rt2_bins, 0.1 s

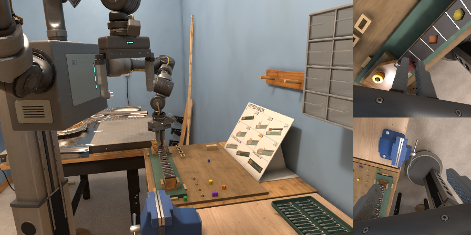R 381 -280 1343, 0 0 -100, -70 -72 0, 110. L 326 319 995, 0 0 -100, -68 -73 0, 13. Base. Camera 577 -877 1417, -13 96 -23, 99 13 -4

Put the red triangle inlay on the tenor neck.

0 128 128 128 128 128 128 0 128 128 126 128 128 128 255 128 128 128
